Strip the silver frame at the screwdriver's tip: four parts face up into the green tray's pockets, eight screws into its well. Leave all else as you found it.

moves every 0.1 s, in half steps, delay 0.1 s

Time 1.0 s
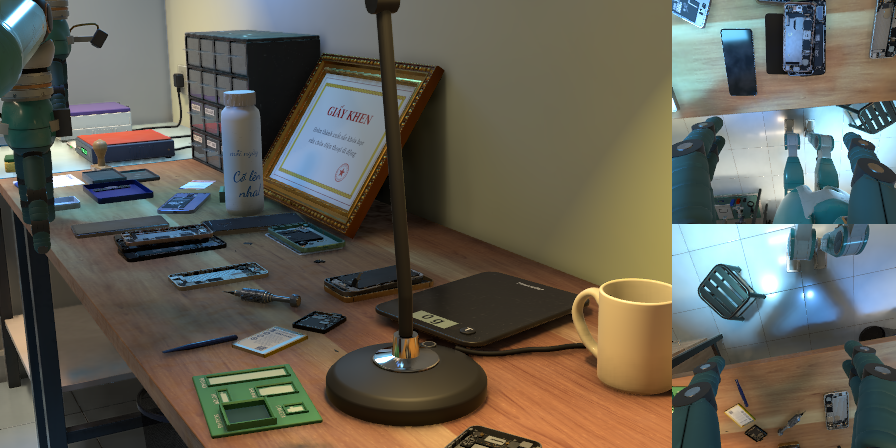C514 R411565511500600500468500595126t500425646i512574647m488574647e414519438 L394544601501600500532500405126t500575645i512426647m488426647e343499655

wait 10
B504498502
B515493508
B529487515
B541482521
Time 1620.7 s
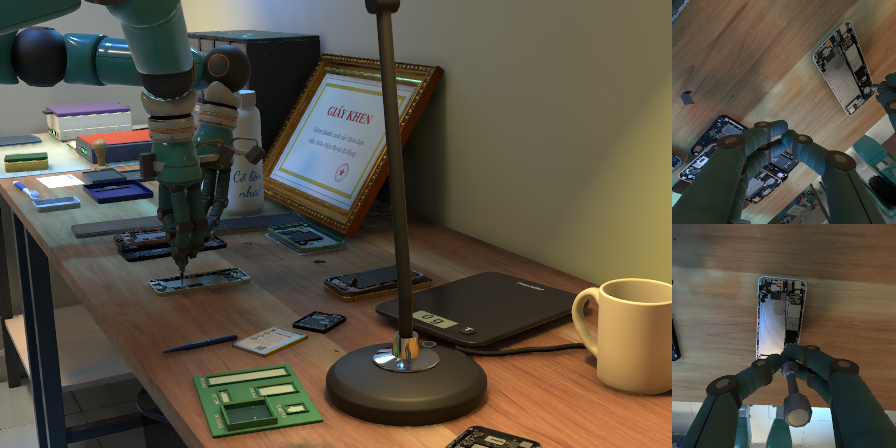C514 R444584550500600500555500416004t500490645i512509646m488513646e443491483 L447583587480595477467471410000t500506645i512496646m488497646e385523614

R500504500t500516493i500494498
Rt500518491i500492497m500480491
Rt500520489i500491496m500478489
Rt500521489i500490496
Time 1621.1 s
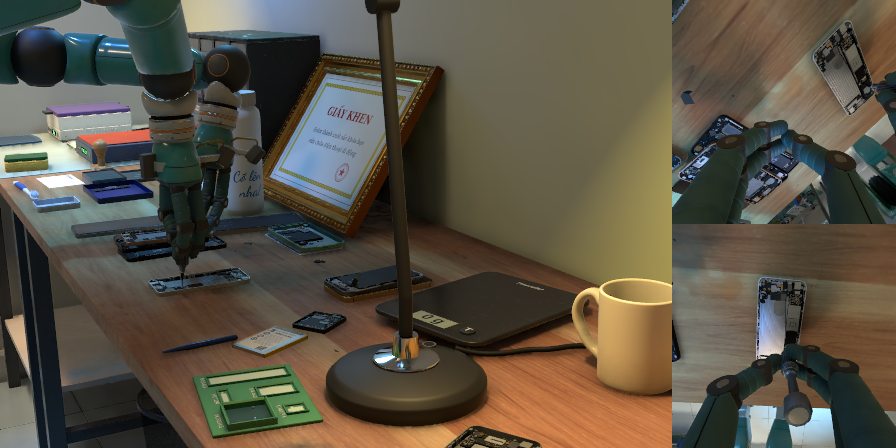C514 R444584550500600500555500416003t500491645i512509646m488513645e443491483 L447583587480595477467471410000t500506645i512496646m488497646e385523614

hold
hold
hold
hold
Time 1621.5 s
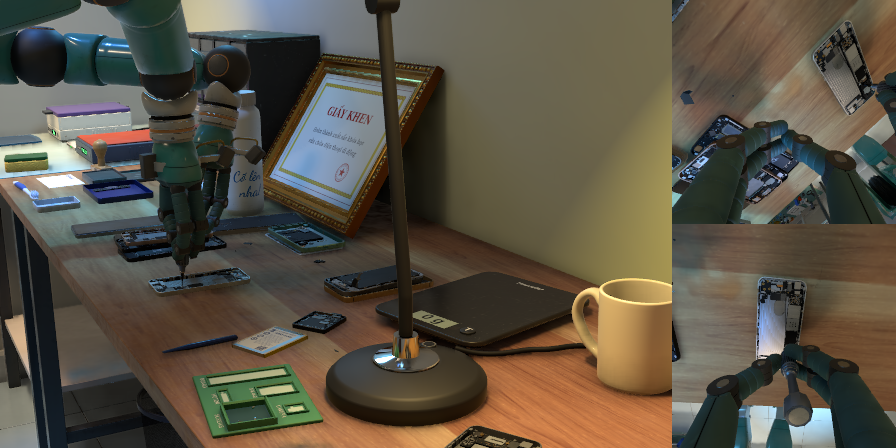C514 R444584550500600500555500416003t500491645i512509646m488513645e443491483 L447583587480595477467471410000t500506645i512496646m488497646e385523614

hold
hold
hold
hold
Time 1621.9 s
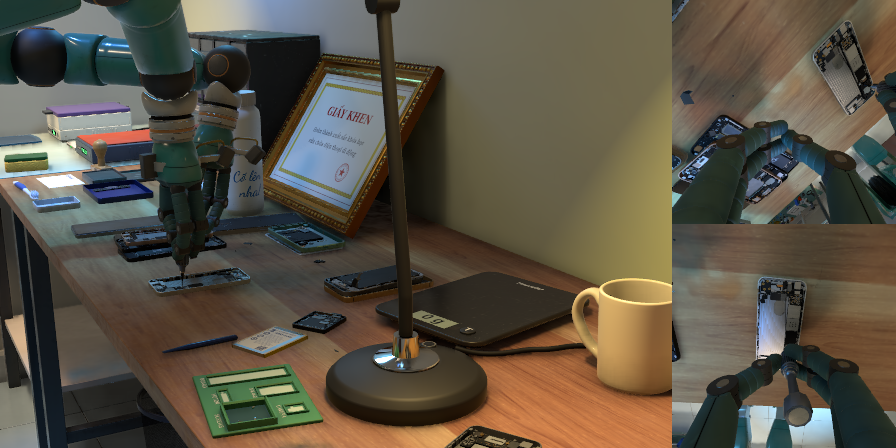C514 R444584550500600500555500416003t500491645i512509646m488513645e443491483 L447583587480595477467471410000t500506645i512496646m488497646e385523614

hold
hold
R498504500500470500500
R498504500498438500500
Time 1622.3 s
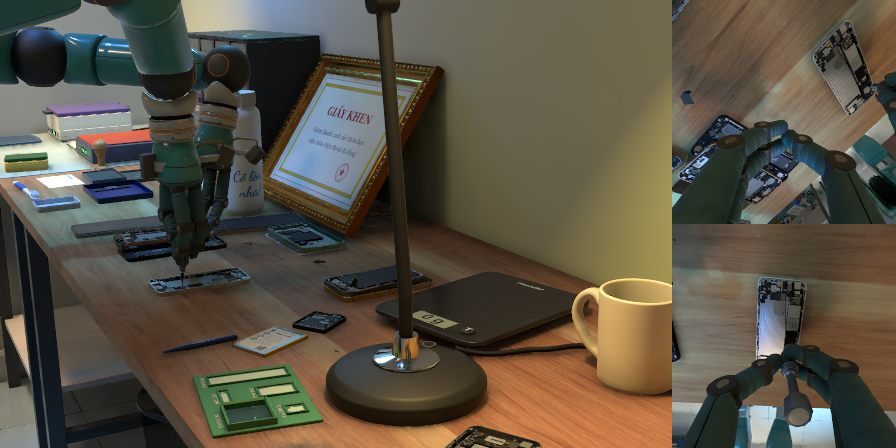C514 R444584550500600500555500416003t500491645i512509646m488513645e443491483 L447583587480595477467471410000t500506645i512496646m488497646e385523614

R496504501498416500500e504512497
R496504501500404500500
R496504499500398500500e503510495
R495504497498396500500
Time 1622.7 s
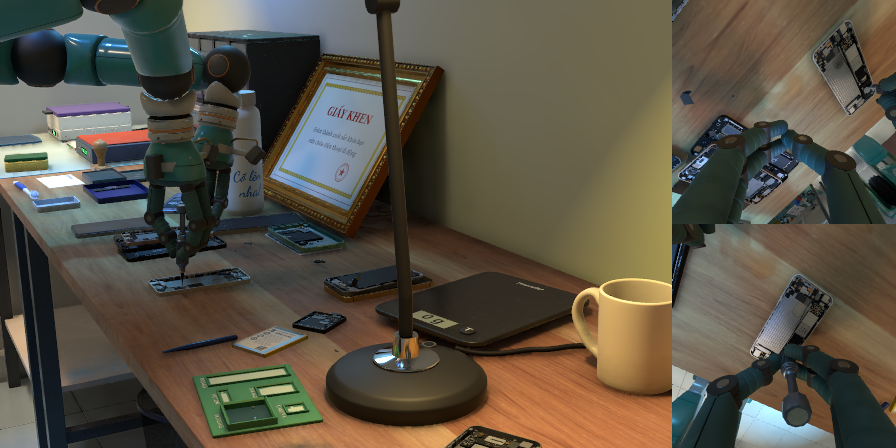C514 R443584550500600500594500466003t500491645i512509646m488513645e444494482 L447583587480595477467471410000t500506645i512496646m488497646e385523614

R497504496498396500500
R497506496500396500500e505514491
R497506496500396500500
R497504496498402500500e503510493
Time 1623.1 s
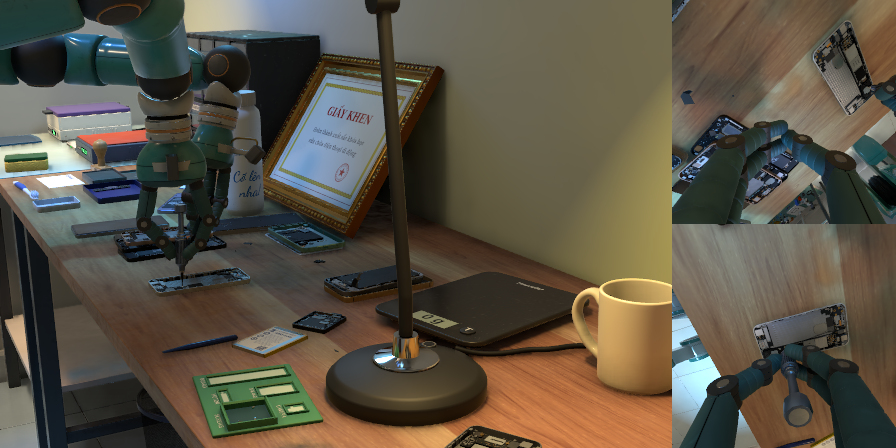C514 R443584550500600500591500540003t500491645i512509646m488513645e445496481 L447583587480595477467471410000t500506645i512496646m488497646e385523614

R499504496498438500500
hold
hold
hold
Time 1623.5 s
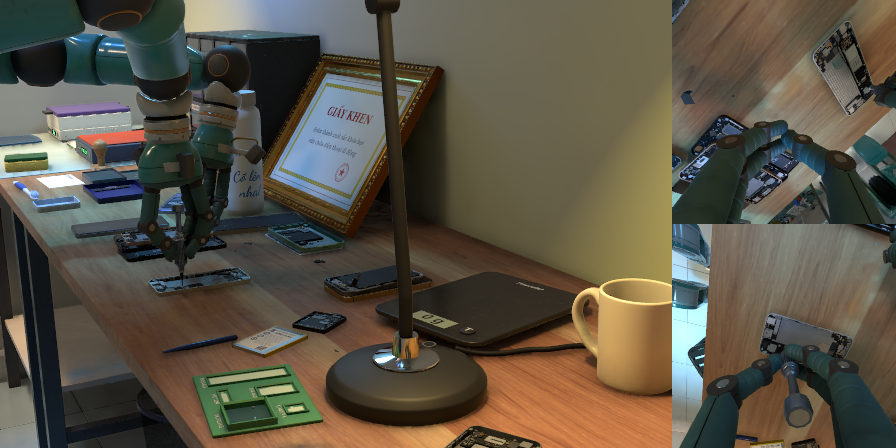C514 R443584549500600500571500571003t500491645i512509646m488513645e445497480 L447583587480595477467471410000t500506645i512496646m488497646e385523614

hold
hold
hold
hold
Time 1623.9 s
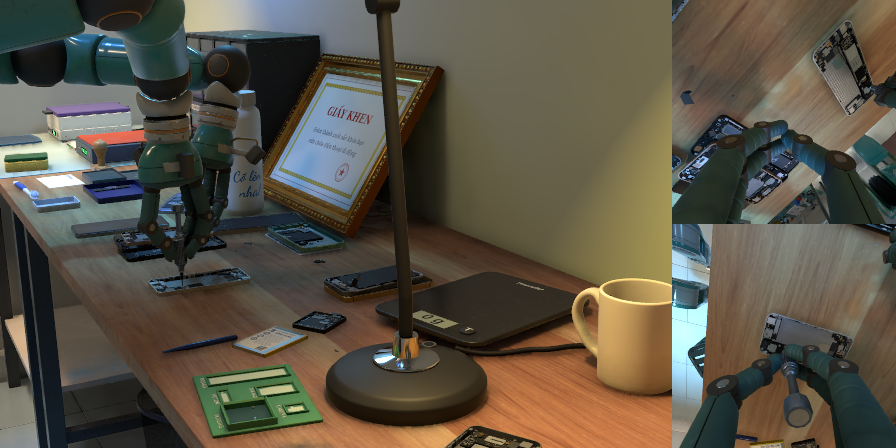C514 R443584549500600500571500570003t500491645i512509646m488513645e445497480 L447583587480595477467471410000t500506645i512496646m488497646e385523614

hold
hold
R500506500500498500500
hold
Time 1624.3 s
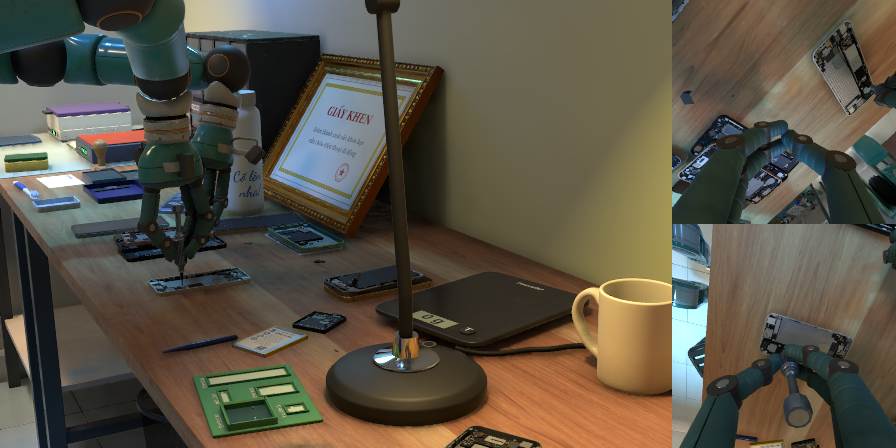C514 R443584549500600500571500571003t500491645i512509646m488513645e445497480 L447583587480595477467471410000t500506645i512496646m488497646e385523614

hold
hold
R500504498500476502500
R499504496498450500500
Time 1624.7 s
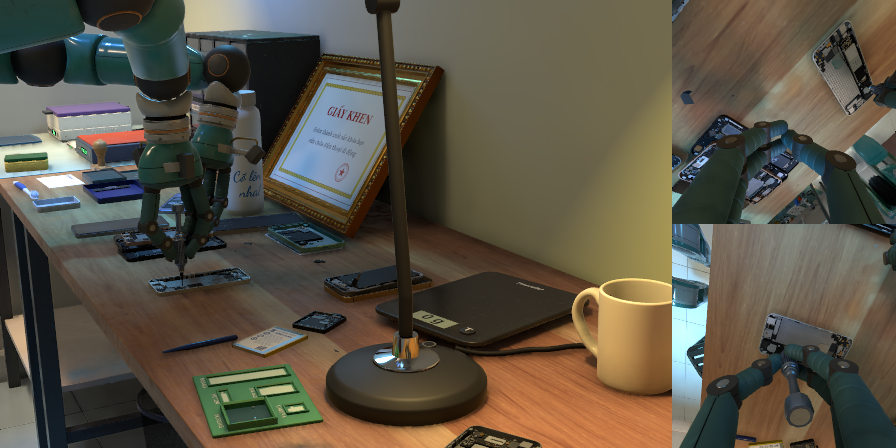C514 R443584549500600500569500572003t500491645i512509646m488513645e445497480 L447583587480595477467471410000t500506645i512496646m488497646e385523614

R499506496498430500500e502506498
R499506496500420500500
R499504496500414500500e501504496
R501504496498412500500
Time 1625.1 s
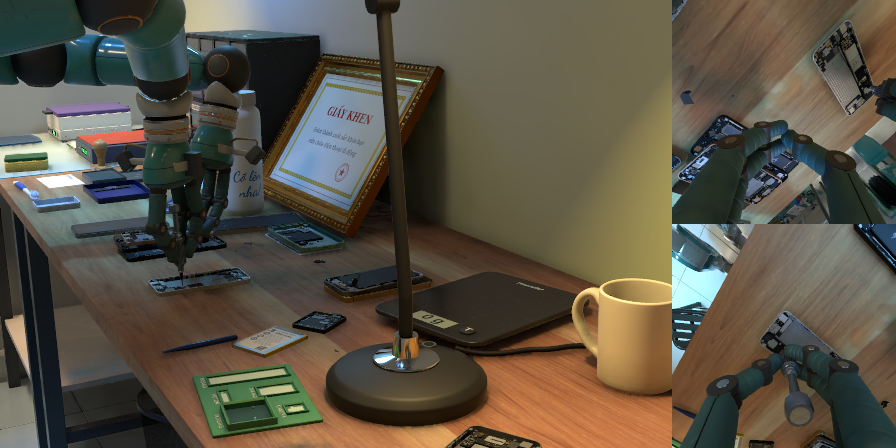C514 R442584549500600500524500597003t500491645i512509646m488513645e445498479 L447583587480595477467471410000t500506645i512496646m488497646e385523614

R501506496498412500500
R501506496498414500500
R503506495500414500500e501504496
R503506495500414500500
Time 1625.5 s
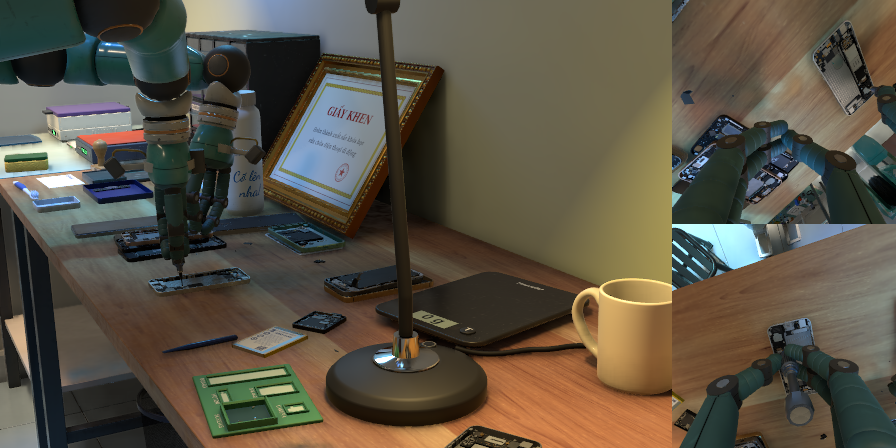C514 R443584548500600500469500595003t500491645i512509646m488513645e446500478 L447583587480595477467471410000t500506645i512496646m488497646e385523614

R504506497498414500500
R504506497498420500500
R504506497498448500500
R502506498
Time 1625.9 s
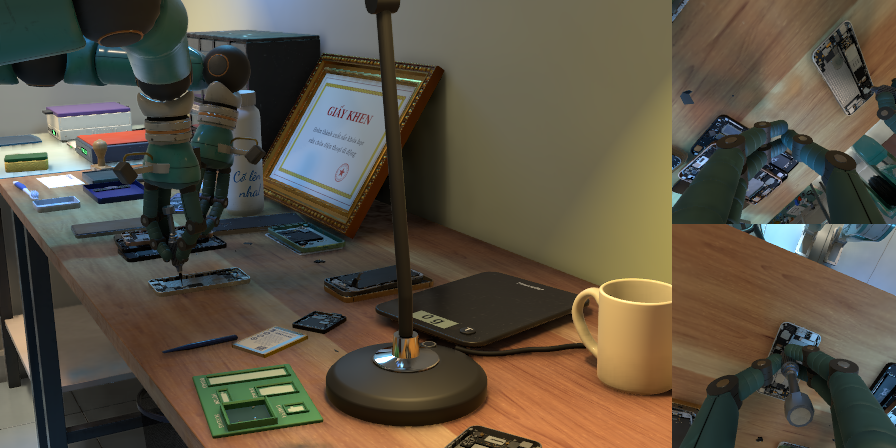C514 R444584548500600500417500556003t500491645i512509646m488513645e446501477 L447583587480595477467471410000t500506645i512496646m488497646e385523614

hold
hold
hold
hold
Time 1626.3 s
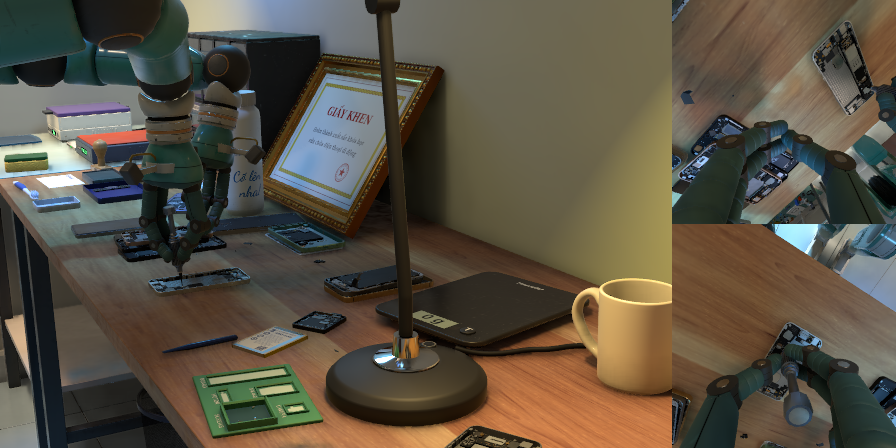C514 R444584548500600500415500552003t500491645i512509646m488513645e446501477 L447583587480595477467471410000t500506645i512496646m488497646e385523614

hold
hold
hold
hold
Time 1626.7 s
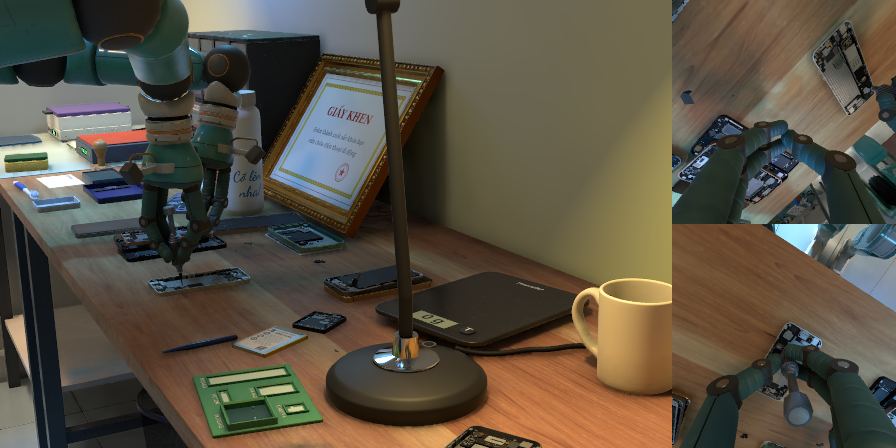C514 R444584548500600500415500552003t500491645i512509646m488513645e446501477 L447583587480595477467471410000t500506645i512496646m488497646e385523614

hold
hold
hold
hold
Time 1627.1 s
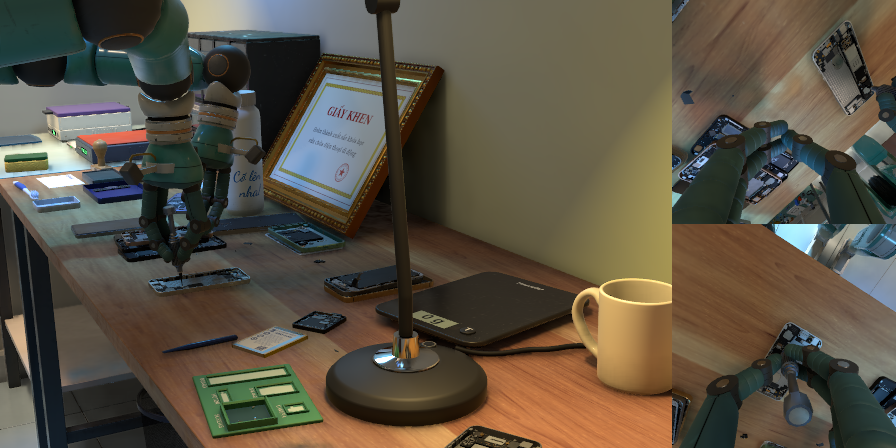C514 R444584548500600500415500552003t500491645i512509646m488513645e446501477 L447583587480595477467471410000t500506645i512496646m488497646e385523614

R502506500500470500500e500500500
R502506500500438500500
R504504499498414500500
R504504499498402500500e501506504
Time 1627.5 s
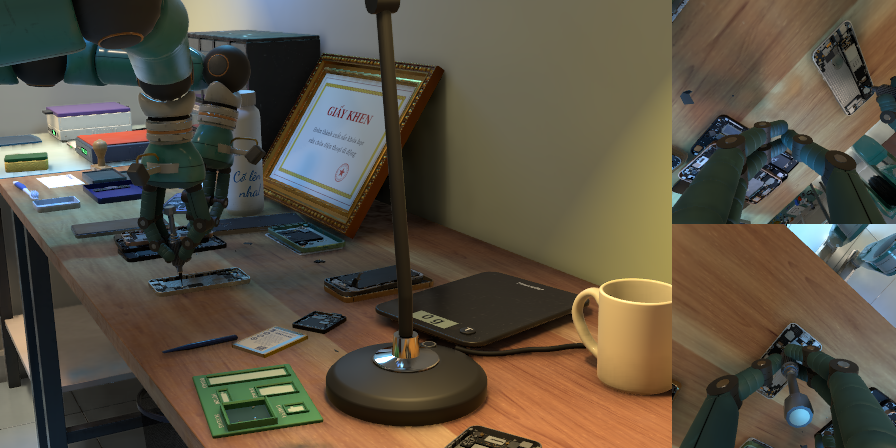C514 R444584548500600500403500526003t500491645i512509646m488513645e446502477 L447583587480595477467471410000t500506645i512496646m488497646e385523614

R504504501498396500500
R502504502498396500500
R502504502500396500500e501506504
R503504504500394500500
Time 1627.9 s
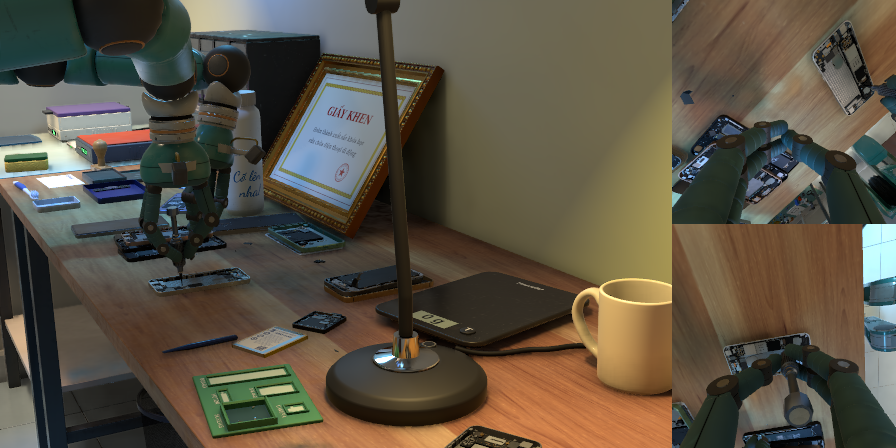C514 R445584548500600500412500453003t500491645i512509646m488513645e446503477 L447583587480595477467471410000t500506645i512496646m488497646e385523614

R501504504500394500500
R498504502498402500500
R500504502498436500500e500504502
hold
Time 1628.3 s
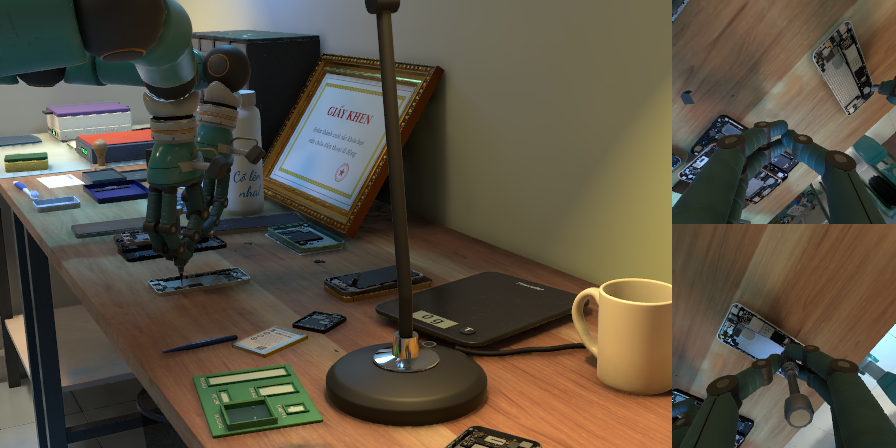C514 R445584549500600500464500407003t500491645i512509646m488513645e447505478 L447583587480595477467471410000t500506645i512496646m488497646e385523614

hold
hold
hold
hold
